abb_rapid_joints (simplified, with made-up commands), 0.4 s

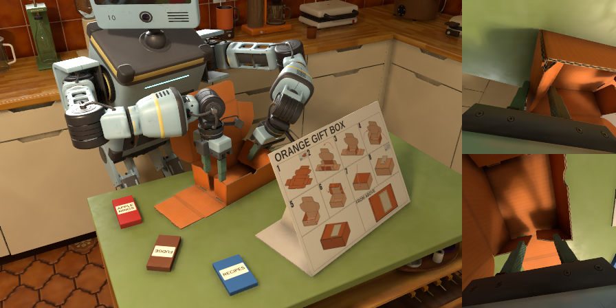R joints 124 24 -89 94 94 -92 -23, 519 -81 83, 3 1 -100, 100 4 3, 56. L joints 128 23 -106 78 -52 91 51, 490 106 54, -46 -14 -88, 5 -99 13, 38. Torso joints 388. Base. Camera 1362 -689 762, -67 53 -51, 63 77 -2
T_ROB_R: MoveAbsJ [124.1,24.2,-89.2,93.6,94.5,-91.8,-22.7], v10, fine, tool0;
T_ROB_R: g_MoveTo 55.7;
T_ROB_L: MoveAbsJ [127.7,23.4,-106.0,78.2,-51.9,90.8,51.5], v10, fine, tool0;
T_ROB_L: g_MoveTo 37.7;
Set_torso [388.3];
Set_base [0.0,0.0,0.0];

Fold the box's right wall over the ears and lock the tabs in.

T_ROB_R: MoveAbsJ [123.1,23.9,-89.8,92.4,94.5,-91.5,-23.8], v30, fine, tool0;
T_ROB_R: g_MoveTo 57.2;
T_ROB_L: MoveAbsJ [128.3,18.8,-110.2,75.4,-52.6,91.8,53.3], v60, fine, tool0;
T_ROB_L: g_MoveTo 45.3;
Set_torso [385.2];
Set_base [0.0,-0.1,0.0];
